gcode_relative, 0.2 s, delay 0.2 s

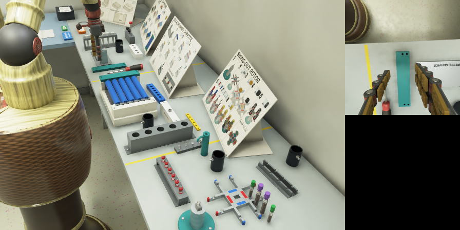R 358 657 96, 0 -1 -100, -1 100 -1, 56. Base. Camera 121 -1006 886, 31 75 -59, 93 -36 3

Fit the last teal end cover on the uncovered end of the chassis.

G91 G1 X0.1 Y0.5 Z-0.4
